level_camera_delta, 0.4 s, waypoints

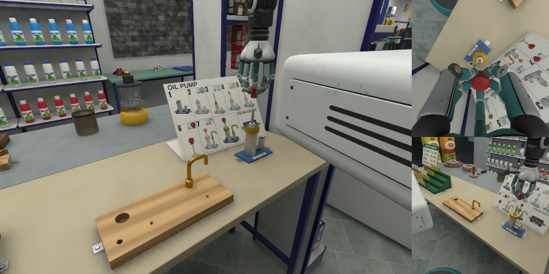R 162 158 721, 0 100 -1, -41 0 91, 30, tips 0 -21 146, 20 -6 146, 13 19 146, -15 20 146, -22 -7 145. Camera 420, -1 42 91, 100 1 0

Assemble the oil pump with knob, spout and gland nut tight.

R503510504501500500485t500536472i454515454m472462457r528461457l544514458
